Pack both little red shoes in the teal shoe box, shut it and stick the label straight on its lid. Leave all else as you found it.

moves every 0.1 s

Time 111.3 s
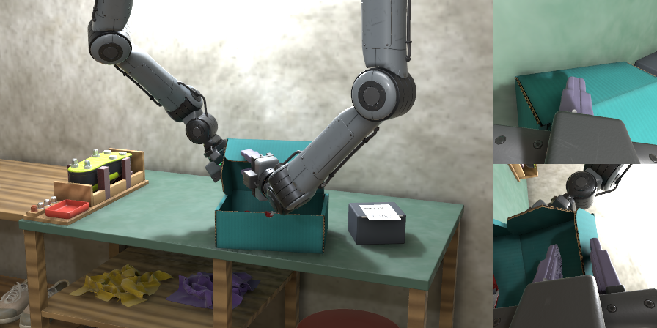C514 R497621704460492591499400491037e562564609 L500654741556582491581443486000e419549709

R500510496482500503500
R500511495482500502500
R499511494482500502500
R499511494483500503500
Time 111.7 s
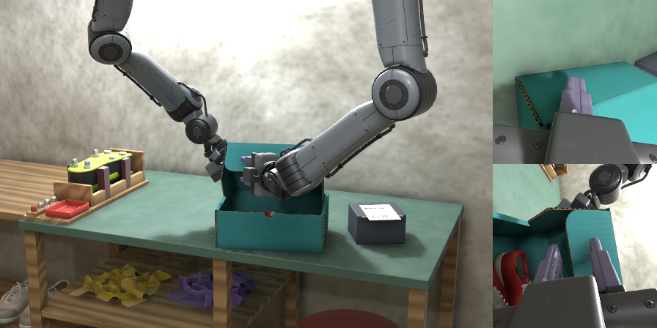C514 R497625702460515591503402518037e570562605 L500655741556582491581443486000e419549709

R499513493483500503500
R499514492482500503500
R499515491482500503500e511498500
R499516491482500503500
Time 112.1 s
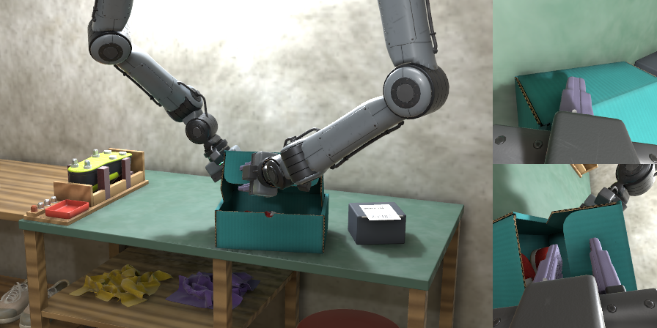C514 R496630698459533585507408539037e574561603 L500655741556582491581443486000e419549709

R499518491482500503500
R499519492483500503500
R499520492483500502500
R499520493482500502500
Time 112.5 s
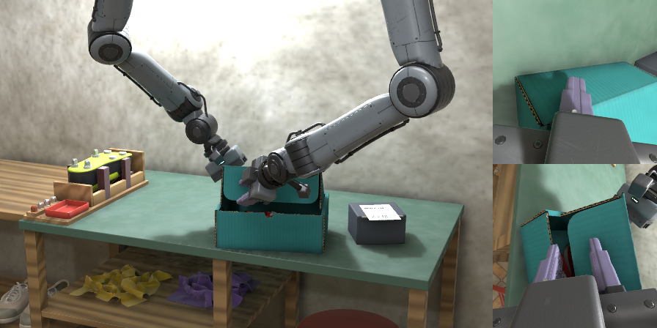C514 R495638693457555572511424564037e576561603 L500655741556582491581443486000e418549709

R499520495482500503500
R499519496483500503500
R499512499490500502500
hold
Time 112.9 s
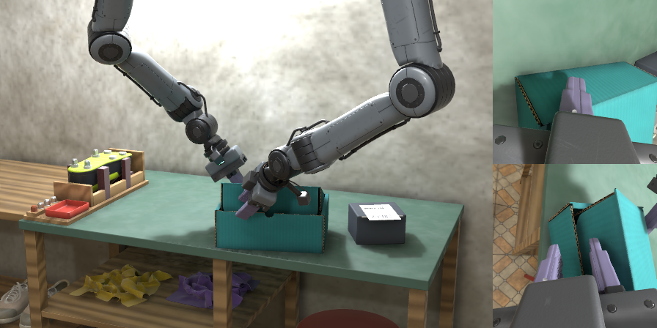C514 R495646690455567558513441579036e577561606 L500655741556582491581443486000e418549709

R500501503
hold
R500499502500500500496
R498491492
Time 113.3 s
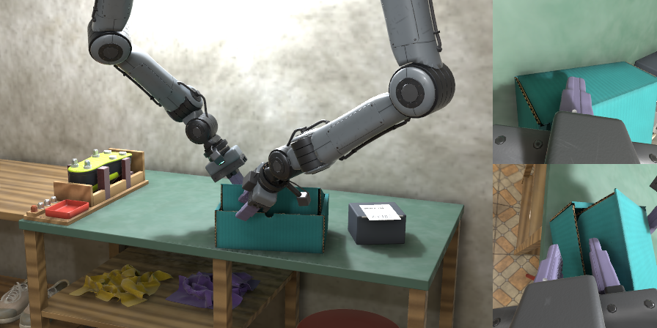C514 R495646689454568558513441580036e577561606 L500655741556582491581443486000e419549709

R497480484500501500471
R498468488
R500460500500500500481
R507468518499500501500
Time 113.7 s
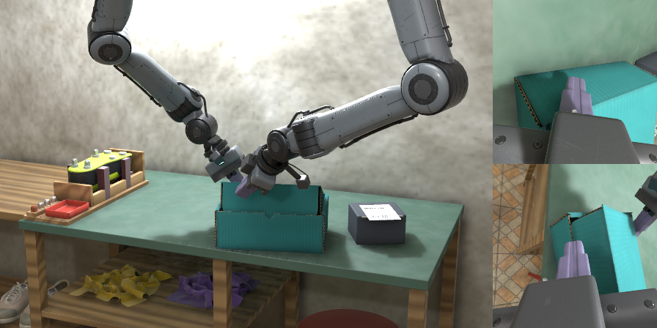C514 R494632685455568558514441580000e582559600 L500655741556582491581443486000e418549709

R512482532
R515494539498500500500
R514504535 L500500500
R508517516
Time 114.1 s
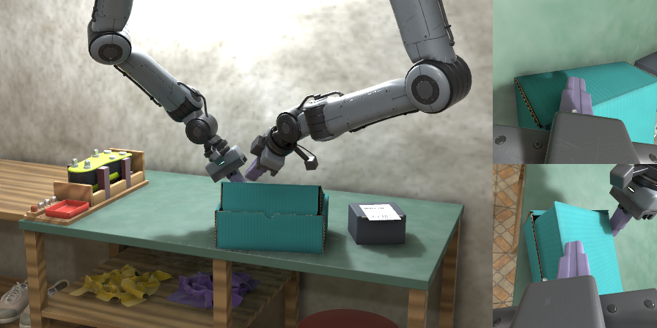C514 R500629700455569556514443581000e584559609 L500655741556582491581443486000e418549709

R502528497499500501500
R498533489
R499532491
R499525494
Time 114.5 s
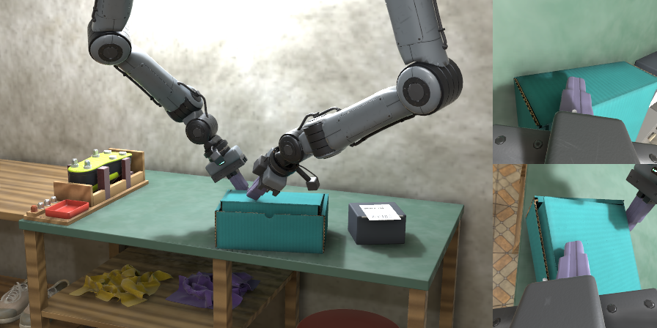C514 R500642699454569556514444582000e581560610 L500655741556582491581443486000e418549709

R499518496
R500513498
R500510499
R500506499
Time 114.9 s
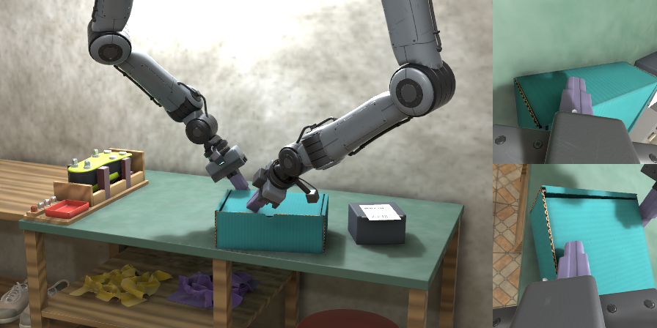C514 R500647698454569556515444581000e578561611 L500655741556582491581443486000e418549709

hold
hold
R500487499 L495491508
R503473498500500499510 L490482516
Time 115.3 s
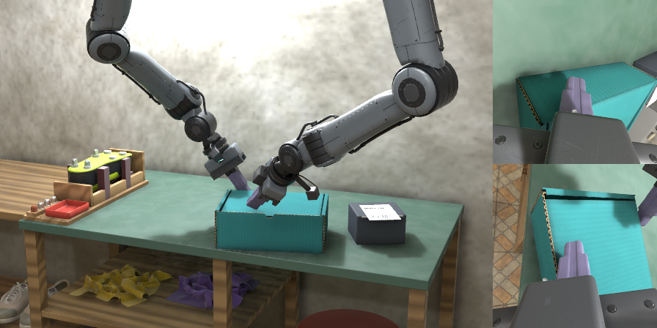C514 R501643697454569555514444582000e579561610 L498652743556582491581443486000e417548709

R521477498502499498509 L488479520
R541492494503499497515 L489480516499501500520
R550498491504499496500 L495482502497507501500
R549498491504499496523 L498484488495513503540
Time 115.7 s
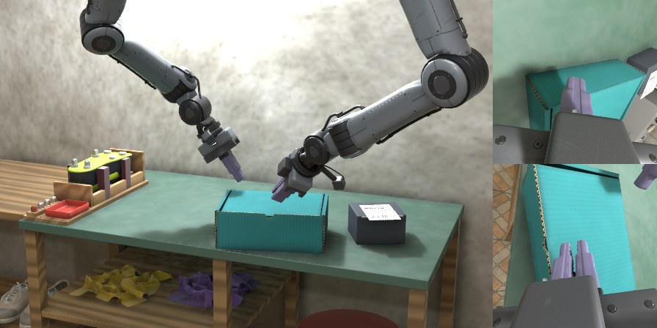C514 R518639694457569558510440579013e591556605 L495643747554583485580444482000e414543714

R549498492504500496500 L498486481494516504500
R550499492504500496510 L498486480494516504540
R549499492503499496500 L498485481494516504540
R549498492503499496508 L497485481493517504540e514490517
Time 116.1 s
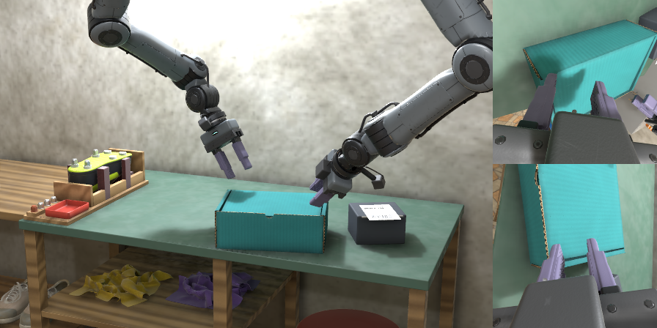C514 R540638691461569561505435576037e603547599 L494637738543583465577446467052e417540720

R549498492504500496500 L497485482493516504535e516490517
R548500491504499496507 L496485482494516505535
R548500491504499496500 L495485482496516505500e513490514
R550500491504500496500 L495485484498516504500e507488513
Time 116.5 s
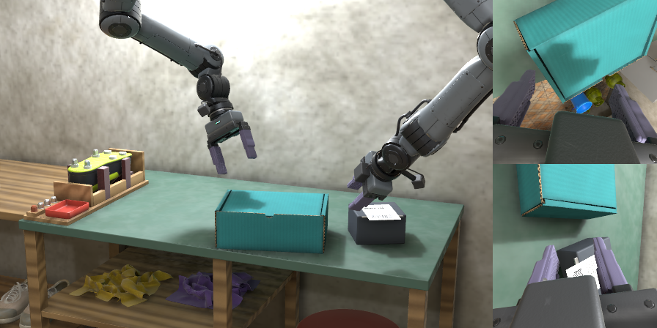C514 R562638687465567565500430572046e612539595 L492630731527583451571448452094e423536726

R549501490505500496500 L495485486504514502500e496489509
R547502490506500496500 L495486487509513501500e487492502
R547503489506501496500 L494487488510513501500
R545504489506502496500 L495487488511513501500
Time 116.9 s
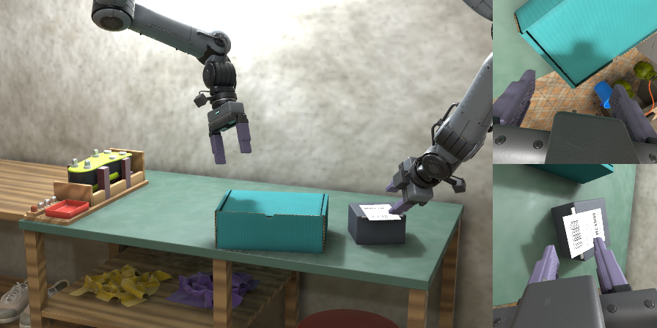C514 R584639682469563571496424565046e617532592 L489623725516589458560458432094e419531728

R528502494 L496486489511513501500e489489505
R508501498 L494486489511514501500e492486508
L494485491511514501500e493487507
L495485490511513501500e495487507
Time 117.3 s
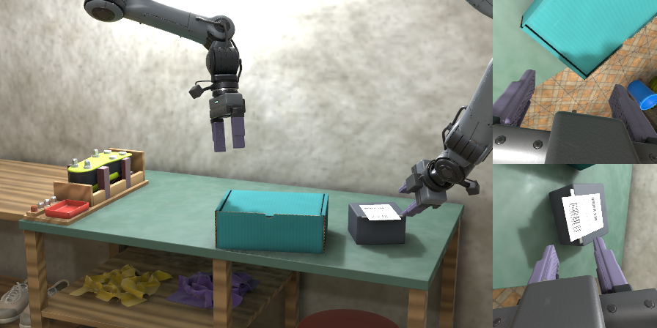C514 R588639681471562573496423564046e618531591 L487617720507596472544472415094e414526731

L496486489511513500500e498486509
L495485490511513501500e500485510
L495485490511513501500e504485510
L496485490511513501500e506485511
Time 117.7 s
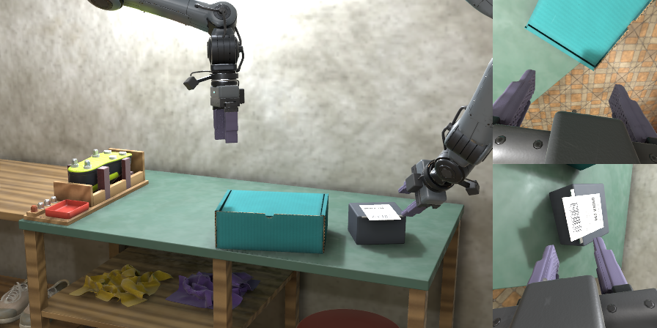C514 R588639681471562573496423564046e618531591 L485610716502599489526489404094e414520735

L496485490511513501500e509486511
L496486490510512501500e512488510
L497492494506507501500e509493507
L499498498
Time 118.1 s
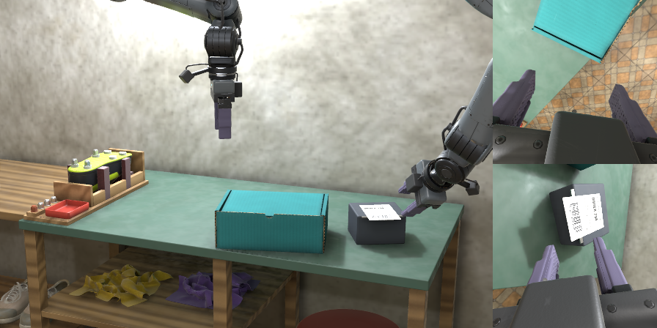C514 R588639681471562573496423564046e618531591 L483606712500600501512501401094e418515739

hold
hold
R494508503507500500500
R488517507513500501500
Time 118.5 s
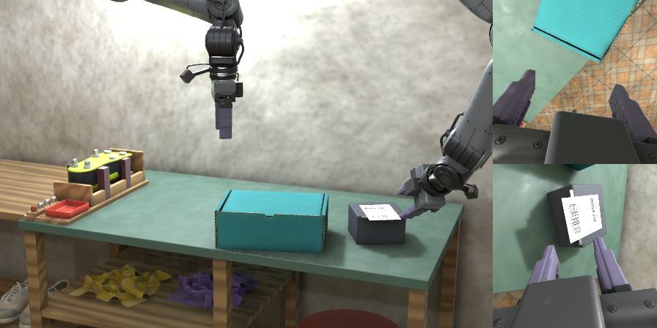C514 R587642682470557577496419559046e616534591 L484606712500600501512500401094e419515739

R484520508515499501500
R487517509515500501500
R489514510513500501500
R490511512510500500500
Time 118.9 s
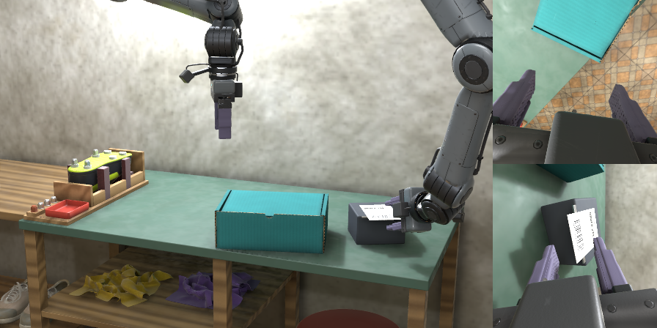C514 R581649686469539587497409540046e602547595 L483606712500600500512500401094e419515739

R494507516506500500500
R497505518
R499503519
R498502518
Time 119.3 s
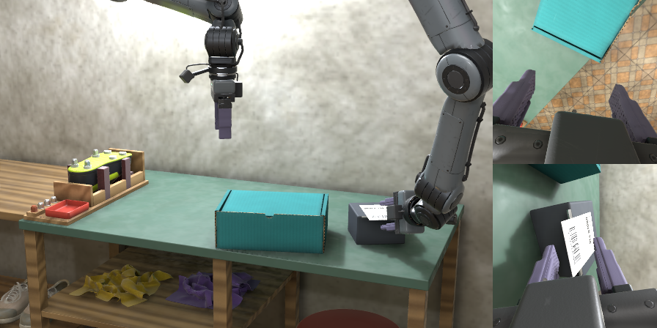C514 R579651694469536588497407537046e597552602 L483606712500600501512500401094e419515739

R499501511
hold
hold
R500500499500500500460
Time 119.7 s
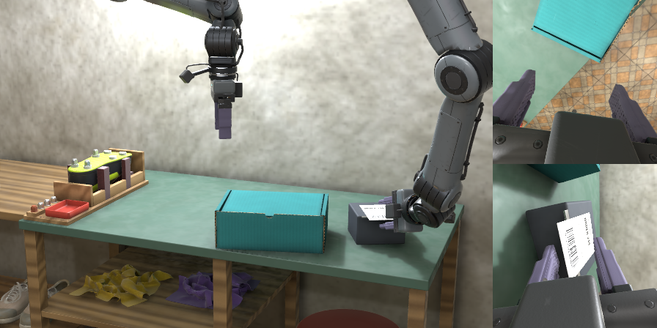C514 R579651696469536588497407537046e597553604 L483606712500600500512500401094e419515739

R500500500500500500460
R500500500500500500460
hold
R500500500500500500470
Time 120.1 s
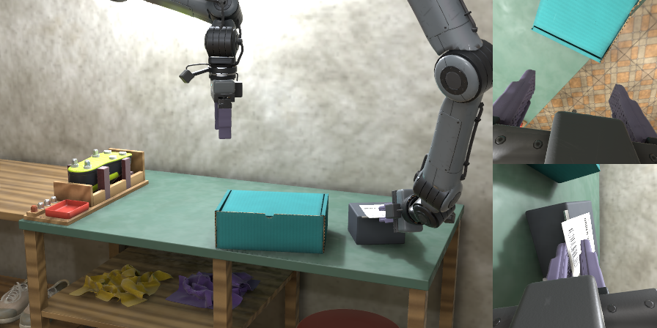C514 R579651696469536588497407537009e597553604 L483606712500600500512500401094e419515739

hold
hold
hold
hold
hold
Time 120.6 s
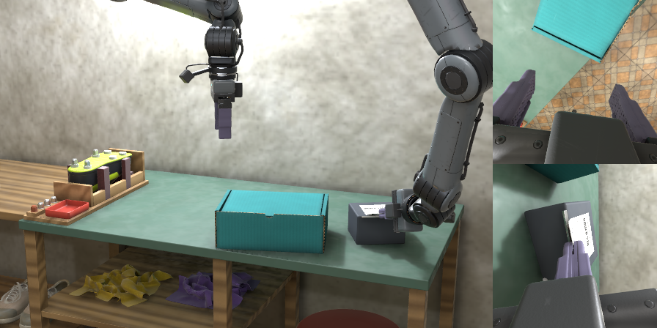C514 R579651696469536588497407537000e597553604 L483606712500600500512500401094e419515739

hold
hold
R500489499
R500474499
R501462497
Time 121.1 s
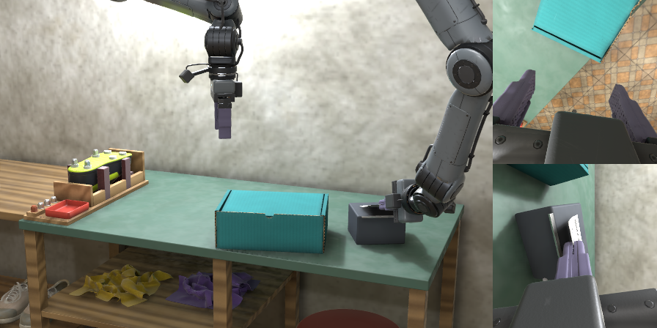C514 R579645696469536588497407537000e601549600 L483606712500600500512500401094e419515739

R500455497e530471481
R494457499 L500500500500501500500
R487465501500501500500
R474479502501503500500 L499500500500500500500
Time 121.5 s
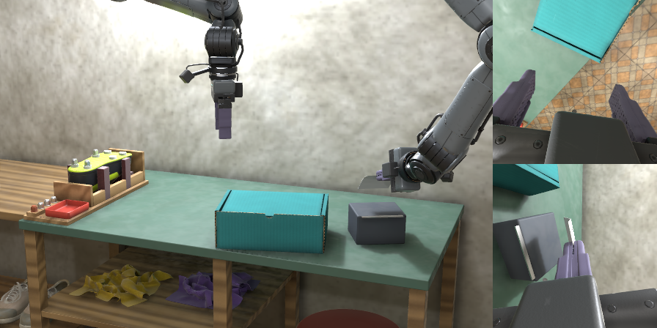C514 R575626696471537588497407538000e611538592 L484606712500600500512500401094e419515739

R462492504501504500500
R455500506500504501500
R453503507500504501500
R453504507500505500500
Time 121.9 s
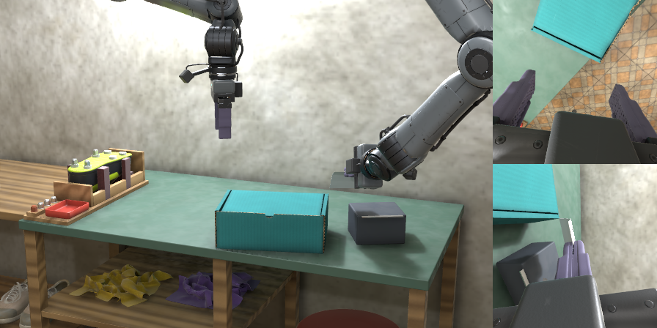C514 R555626698476536590500407537000e603545591 L484606712500600500512500401094e418515739

R451505506500505500500
R451504506500505500500
R452504507500505500500
R452505507500504500500
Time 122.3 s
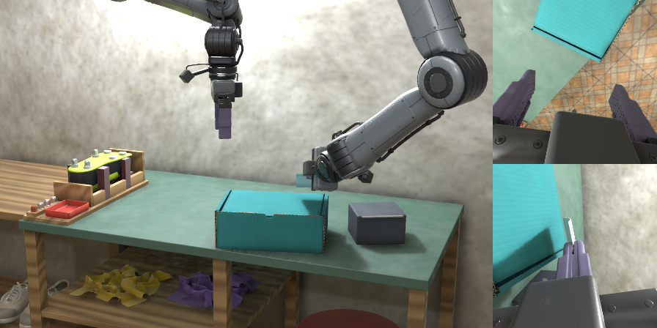C514 R533628701483536592503407537000e587555593 L483606712500600500512500401094e419515739

R452504506500504500500
R452504506500505500500
R455504506500505500500
R473502504
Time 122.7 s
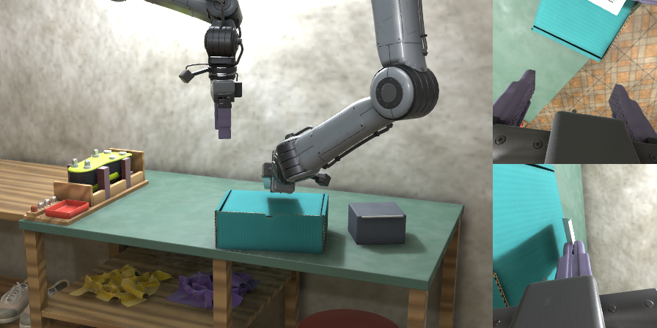C514 R515630704489536593506407537000e567561596 L483606712500600500512500401094e419515739

R492501501
hold
hold
R499512500500500500500
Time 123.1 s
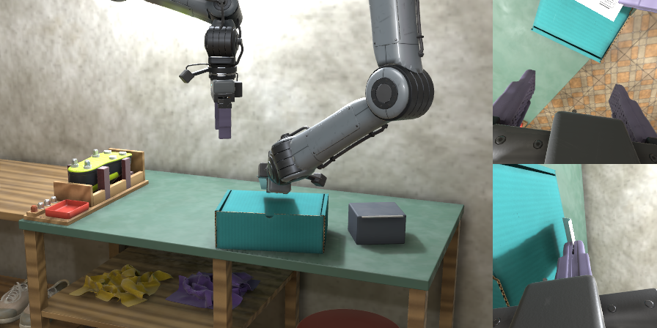C514 R513630704489536593506407537000e565562597 L483606712500600500512500401094e418515739

R500523500
R500524499
R500520497
R500518496
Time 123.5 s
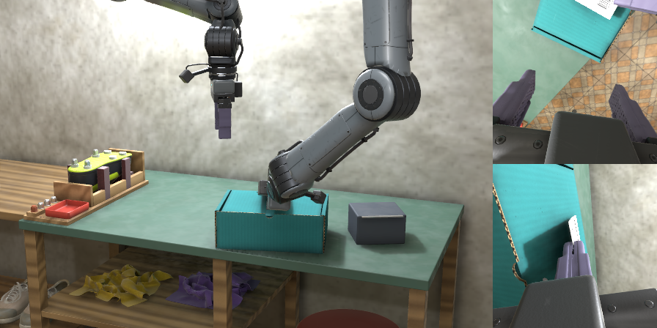C514 R513641703489536593506407537000e560563600 L483606712500600500512500401094e418515739

R499515496500500500515
R499509498
hold
hold
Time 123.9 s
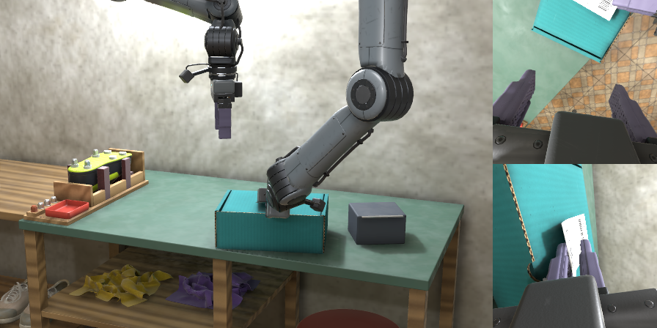C514 R512644703489536593506407536015e557563602 L483606712500600500512500401094e418515739

hold
hold
hold
hold
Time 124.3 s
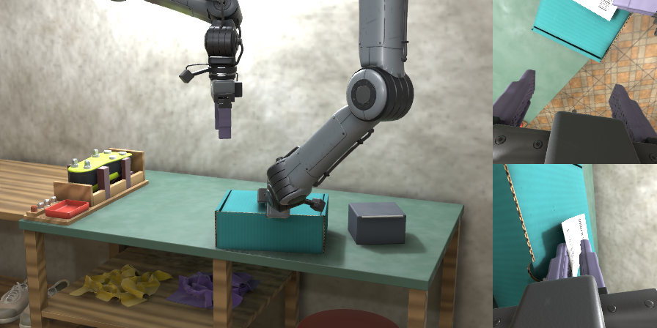C514 R512644702489536593506407537015e557563602 L483606712500600500512500401094e418515739

R498494485
R497487475499500500485
R499481485497500500500e518495484
R501478508494500501500
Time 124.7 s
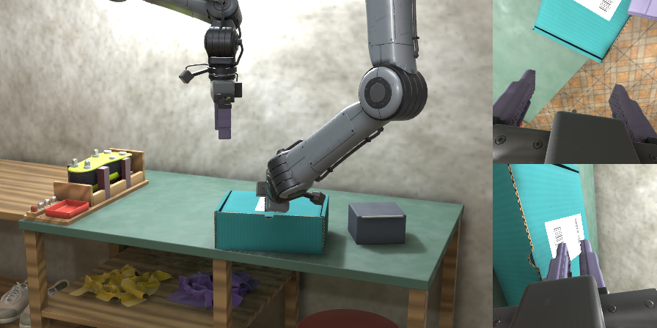C514 R512638696489539591506409540014e562562596 L483606712500600500512500401094e418515739

R504490527489500502500
R504506534484500503500
R505513537482500503500
R505513538481500503500
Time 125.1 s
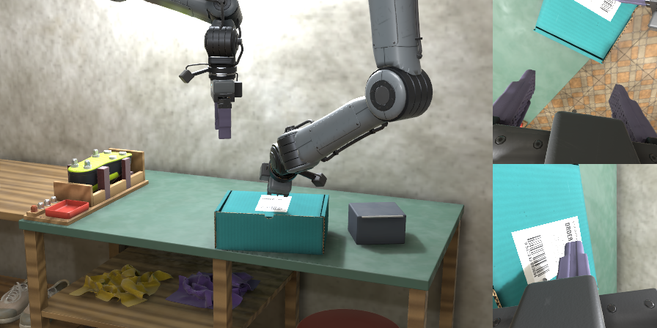C514 R514640712487560579510421561000e566563603 L483606712500600500512500401094e418515739

R506514537481500502500
R505514533483499502500
R503515520489499502500
R502516506
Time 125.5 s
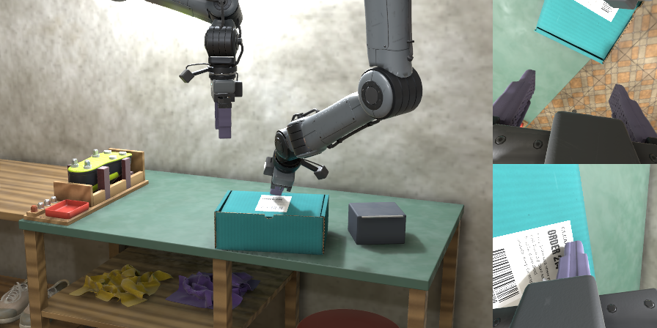C514 R516646724485574566511435576000e564564617 L484606713500600501512501401094e418515739

R500511498499500500500
hold
R500498497
R500492494
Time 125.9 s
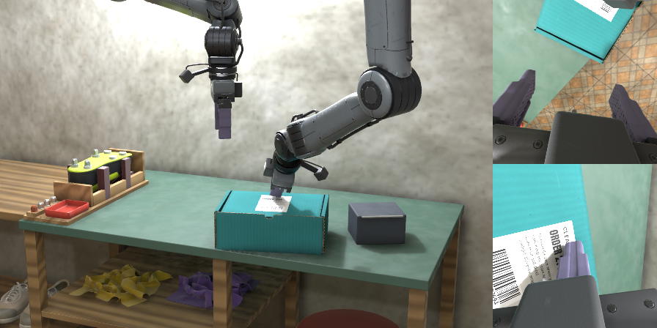C514 R516646723485574565511435576000e564564618 L483606712500600500512500401094e418515739

R497493481
R495498469
R496508476
R499514492
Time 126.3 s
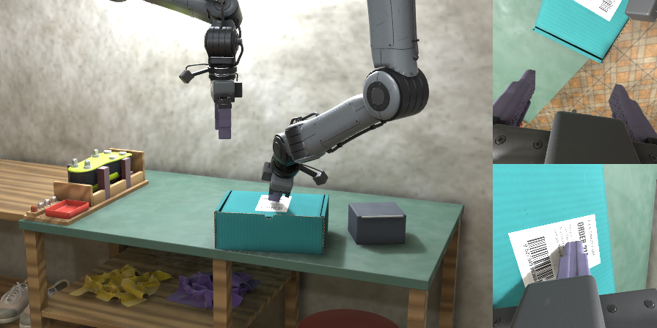C514 R514647713485574565511436576000e566564611 L483606712500600500512500401094e418515739

R500509502
R500505500
R500498499
R500491496
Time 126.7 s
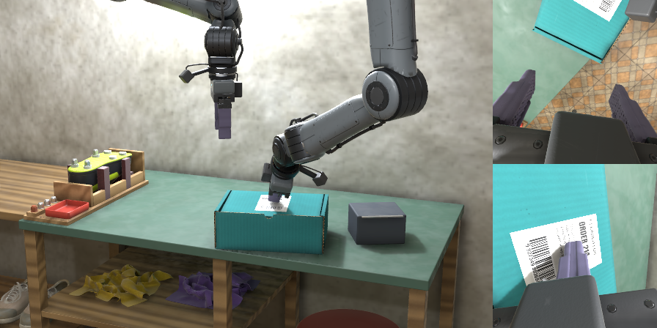C514 R514646713485574565511436576000e565564611 L483606712500600500512500401094e418515739

R498492482
R496499469
R496508476
R498514492
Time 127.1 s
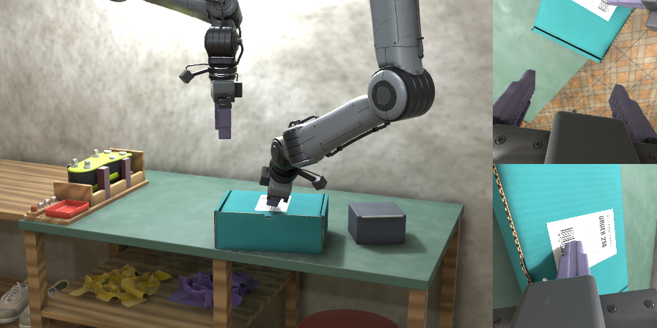C514 R513646704485575565511436576000e567563604 L483606712500600500512500401094e418515739

R500509502
hold
R501505499
hold
hold
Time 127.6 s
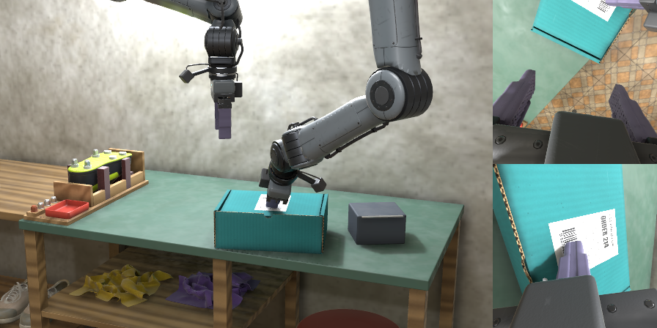C514 R512647704485574566511435575000e566563605 L483606712500600500512500401094e418515739

R506488494499500500510
R511470488499500500523
R518464481
R522467476500500500540
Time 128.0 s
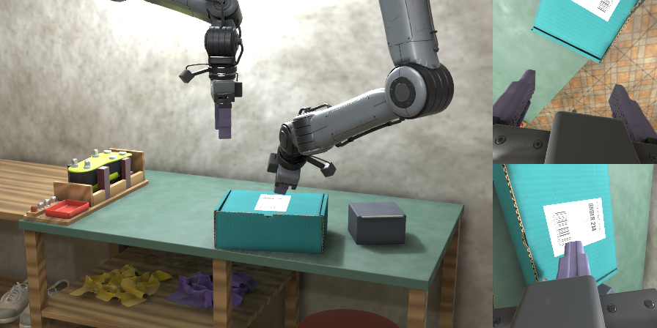C514 R518636698485574565511436576005e574560597 L483606712500600500512500401094e418515739

R525468474
R526469474500500500540
R525469474500500500530
R523471476
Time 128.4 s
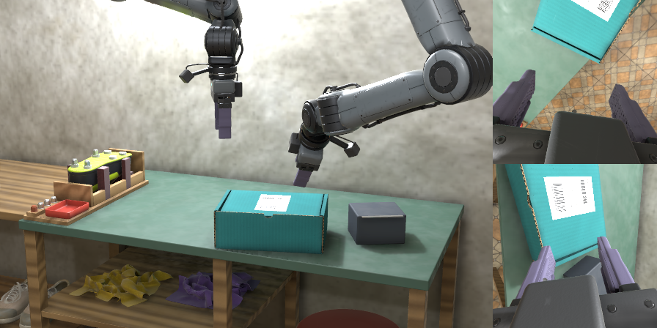C514 R529622686485574565511436576056e587551585 L483606712501600500512500401094e418515739

R514483485
R504495495
hold
hold
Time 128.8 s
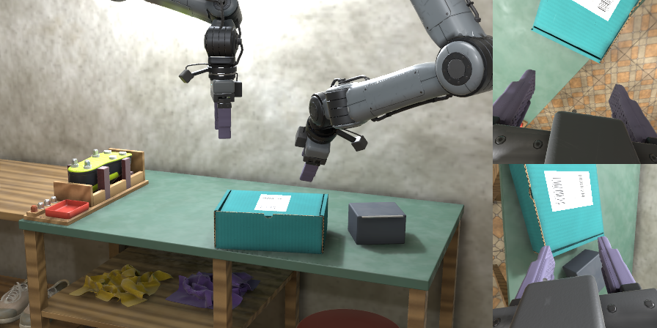C514 R532619684485574565511436576056e592548582 L483606712500600500512500401094e418515739

R501500500
hold
hold
hold
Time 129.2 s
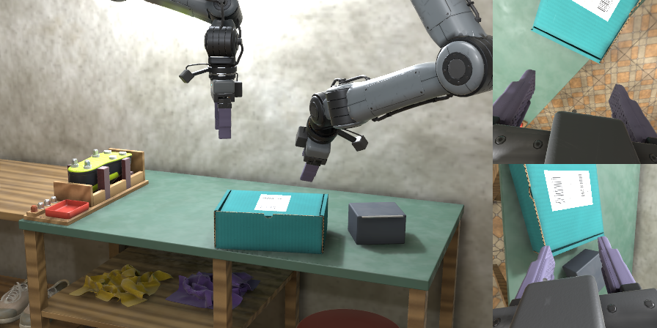C514 R532619684485574565511436576056e592548582 L483606712500600500512500401094e418515739

hold
hold
hold
hold
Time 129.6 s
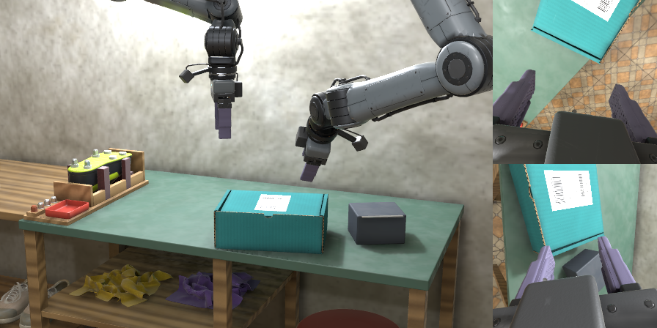C514 R532619684485574565511436576056e592548582 L483606712500600500512500401094e418515739

done
